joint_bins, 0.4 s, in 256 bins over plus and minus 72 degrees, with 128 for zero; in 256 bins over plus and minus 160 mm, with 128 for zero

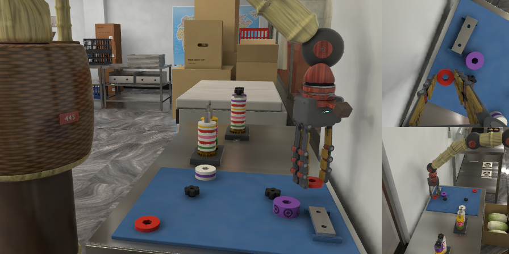R joints -14 67 21 44 1 47 -125, 787 186 66, 1 1 -100, -66 -75 -1, 47. Torso joints 490. Base. Camera 935 -570 361, -51 82 -25, 85 53 0

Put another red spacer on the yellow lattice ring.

121 102 140 152 128 118 144 73 128 128 128 128
